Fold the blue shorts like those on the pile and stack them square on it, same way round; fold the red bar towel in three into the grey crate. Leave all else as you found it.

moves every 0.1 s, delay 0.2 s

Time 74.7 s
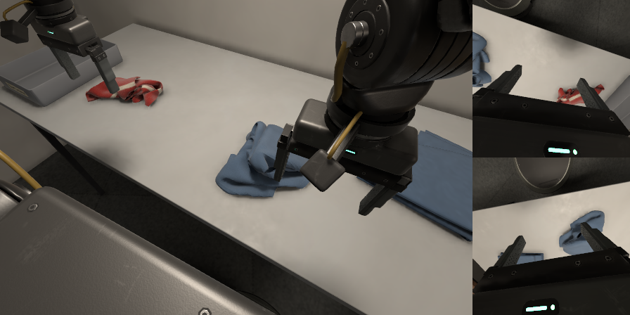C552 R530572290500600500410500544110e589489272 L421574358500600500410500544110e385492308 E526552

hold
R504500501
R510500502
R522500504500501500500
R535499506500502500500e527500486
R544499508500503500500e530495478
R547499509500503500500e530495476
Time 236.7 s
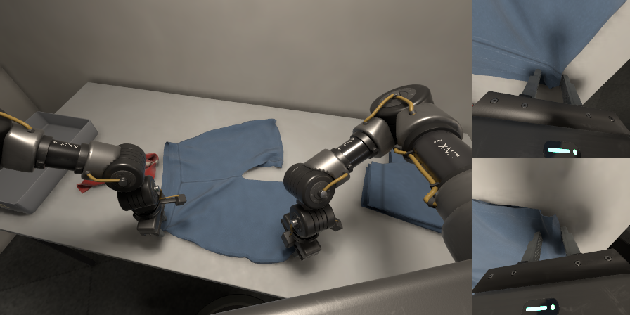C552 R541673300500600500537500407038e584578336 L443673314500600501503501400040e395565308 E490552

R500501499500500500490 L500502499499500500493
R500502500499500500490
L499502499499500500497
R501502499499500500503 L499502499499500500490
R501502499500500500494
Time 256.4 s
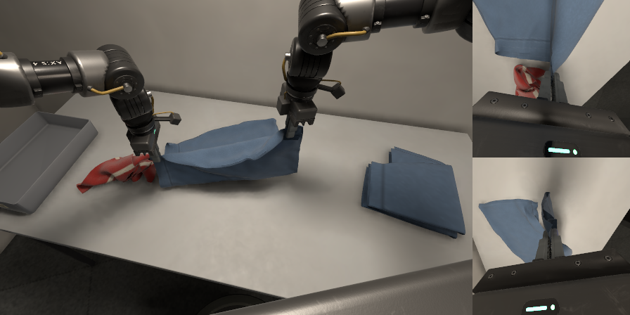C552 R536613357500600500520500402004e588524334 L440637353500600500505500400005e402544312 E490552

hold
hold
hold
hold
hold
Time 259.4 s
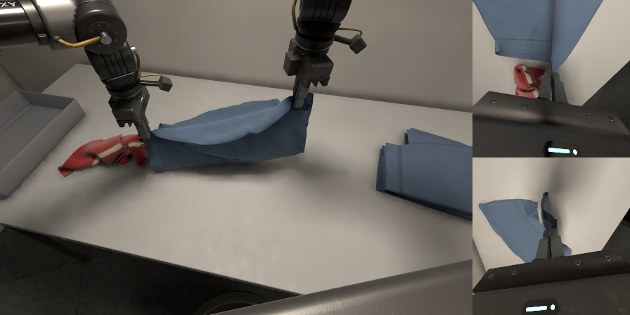C552 R536586357500600500520500402004e588507327 L440610354500600500505500400005e401527308 E490552

Re499504498
L500501499
hold
hold
hold
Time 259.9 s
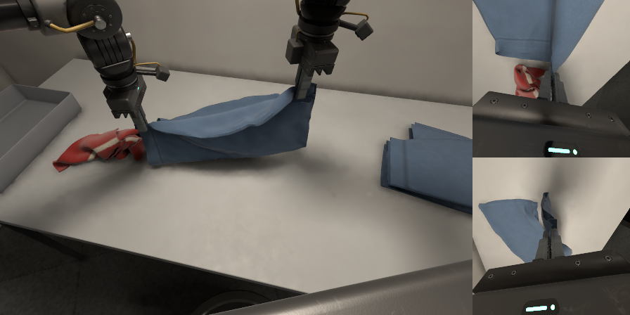C552 R536581357500600500520500402004e588504326 L440605354500600500505500400005e402523307 E490552

R500500500
hold
hold
hold
hold
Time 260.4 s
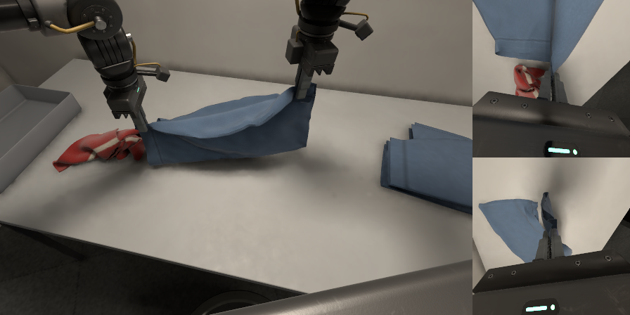C552 R536581357500600500520500402004e588505326 L440605354500600500505500400005e402523307 E490552

hold
hold
R500502504 L499501502
R500505509e493498500 L499502505e506497501
R499510517e487495500 L499505511e511495502
R498513524500501500500e482495502 L499506515e515495503
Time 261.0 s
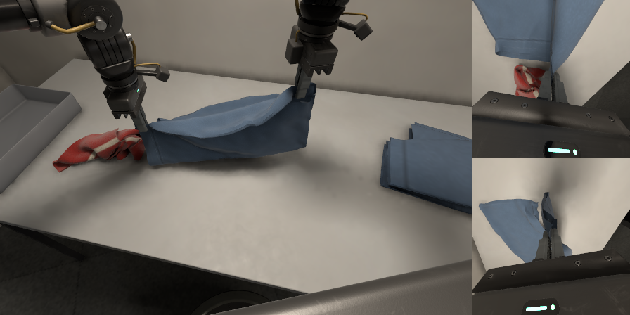C552 R536582359500600500520500402004e587504326 L440605354500600500505500400005e403523308 E490552

R498516529e480502507 L499508517e516497505
R498518530500501500500 L499509517
R498519530500501500500 L499510518
R498520529 L499510517
R498520528501502500500 L498511517
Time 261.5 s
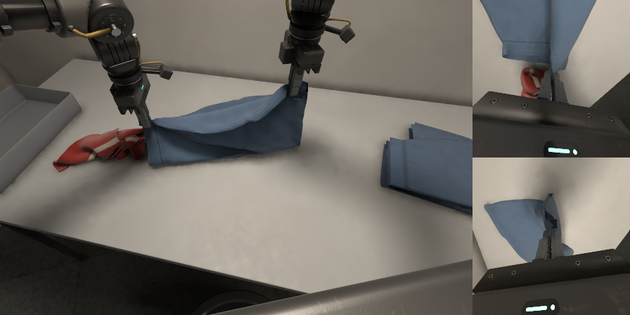C552 R535590373500600499519499402004e577507330 L439609363500600500505500400005e411523310 E490552

R498520528 L499511516
R498521527501502500500 L499512516
R498522527 L499512516
R499523526502502500500 L499514516501499500500
R498524526503502501500 L499514516502499500500
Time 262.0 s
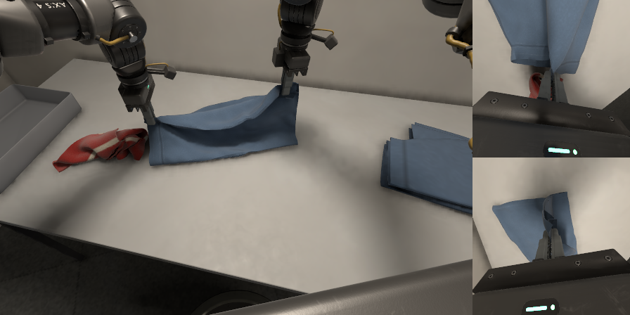C552 R533601387500600500516500401004e566517335 L439615371500600500505500400005e419530314 E490552

R498524526504502501500 L499515515
R498525526504502501500e485531508 L499515515502500500500
R498525525505502501500e485531507 L499516515503499500500
R499526524505502501500e485533506 L499516516503499500500
R498526524505501501500e483530504 L499516514503499500500
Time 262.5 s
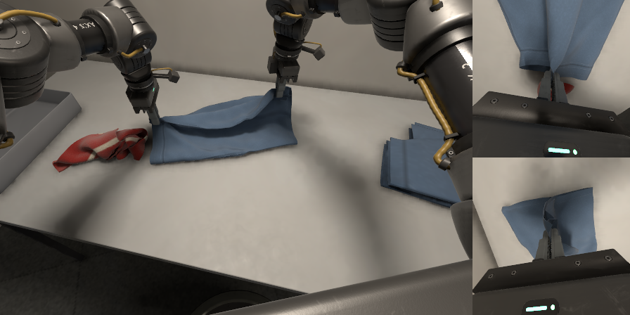C552 R533612399498600505513505401004e559528339 L438622378500600502506502400005e425536316 E490552

R498527523505502500500 L500515514503499499500
R498527523506502500500 L499516513504499499500
R497527523508502501500 L500516514504500499500
R498527522508502501500 L499515513504499500500
R498525521508502501500 L500515512504499500500
